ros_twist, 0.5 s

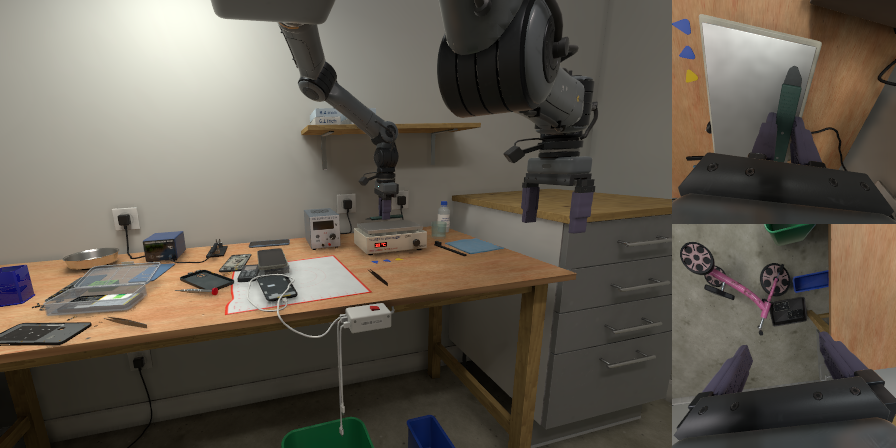R 508 40 184, 0 0 -100, 0 100 0, 94. L 385 599 115, 0 9 -100, 2 100 9, 23. Base. Camera -37 -440 317, 22 95 -20, 97 -23 -4

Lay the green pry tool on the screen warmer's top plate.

right_twist: {linear: {x: 0.000, y: 0.000, z: 0.000}, angular: {x: 0.00, y: 0.00, z: 0.00}}
right_gripper: {position: 0.094}
left_twist: {linear: {x: 0.003, y: 0.000, z: -0.025}, angular: {x: 0.04, y: -0.01, z: 0.02}}
left_gripper: {position: 0.000}
cmd_vel: {linear: {x: 0.000, y: 0.000}, angular: {z: 0.000}}
